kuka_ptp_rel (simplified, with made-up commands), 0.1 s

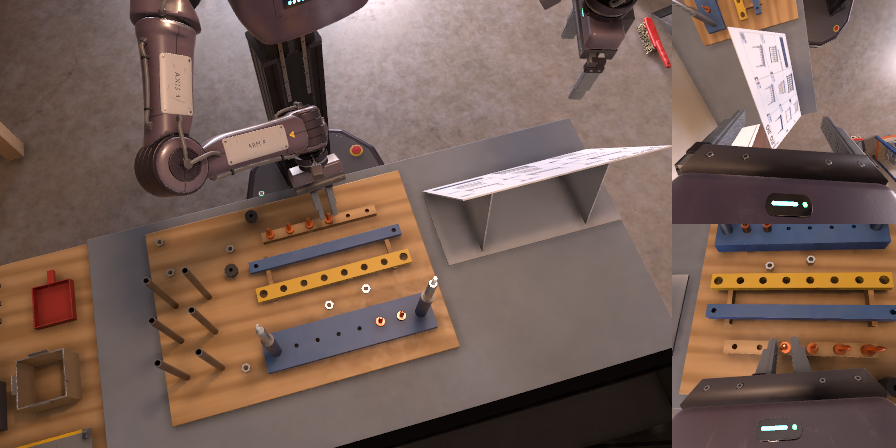R joints 67 28 -123 115 -54 -72 -4, 348 -107 74, 57 -6 -82, -10 -99 0, 19. L joints 156 39 -147 102 -76 43 -167, 464 299 475, 0 0 -100, -86 50 0, 110. Torso joints 862. Base. Camera 831 -284 1216, -36 15 -92, 45 89 -3

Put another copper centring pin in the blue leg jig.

R: PTP_REL {A1 0.43, A2 -0.84, A3 -1.47, A4 -0.75, A5 1.77, A6 0.37, A7 -0.26}
R: GRIP(15.3)
L: PTP_REL {A1 0.04, A2 0.02, A3 0.02, A4 0.06, A5 -0.01, A6 -0.01, A7 0.03}
